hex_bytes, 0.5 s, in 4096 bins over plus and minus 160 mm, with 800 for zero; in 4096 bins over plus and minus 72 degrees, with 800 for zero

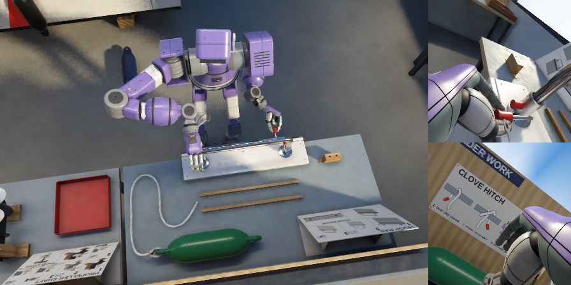R -102 1329 429, 8 82 -57, 12 -57 -81, 48, tips 15 15 124, 21 78 125, 4 78 125, -13 79 121. L 269 1603 701, 6 46 -89, -98 -14 -14, 6, tips 17 -32 124, 17 -60 126, 7 -45 63, -10 -43 56. Base. Camera 1689, -3 93 37, 100 3 0

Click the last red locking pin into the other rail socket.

800800800800800800801800800800800800800800800800800800800800800800800800800FFF8008008008008008008008008008008008007B9515800
